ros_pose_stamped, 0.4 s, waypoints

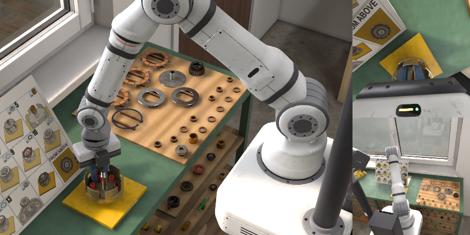R 497 195 54, 0 0 -100, -51 -86 0, 17. Base. Camera -191 1011 1192, 37 -65 -66, -86 -51 2
pose: {position: {x: 0.4975, y: 0.1954, z: 0.0543}, orientation: {x: -0.965, y: 0.263, z: 0.000, w: 0.001}}
gripper: {position: 0.0171}
base: {forward: 0.0000, left: 0.0000, turn_left: 0.000}

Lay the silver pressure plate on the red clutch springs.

pose: {position: {x: 0.4986, y: 0.1898, z: 0.1195}, orientation: {x: -0.965, y: 0.263, z: 0.000, w: 0.001}}
gripper: {position: 0.0321}
